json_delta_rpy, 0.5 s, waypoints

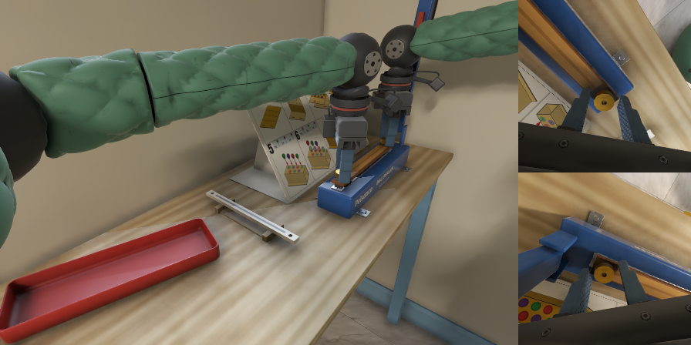R 945 -197 90, 0 0 -100, -97 23 0, 38. L 801 -26 88, 0 0 -100, -97 23 0, 38. Camera 304 197 369, 88 -10 -47, -13 -99 -5

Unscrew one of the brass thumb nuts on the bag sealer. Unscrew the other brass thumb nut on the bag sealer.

{"right": {"position": {"x": 0.1, "y": 0.2, "z": -3.5}, "rotation": {"roll": 0.0, "pitch": -0.3, "yaw": 17.4}, "grip": 0.12}, "left": {"position": {"x": 0.4, "y": -0.5, "z": -2.7}, "rotation": {"roll": -0.1, "pitch": -0.2, "yaw": 17.8}, "grip": 0.12}}
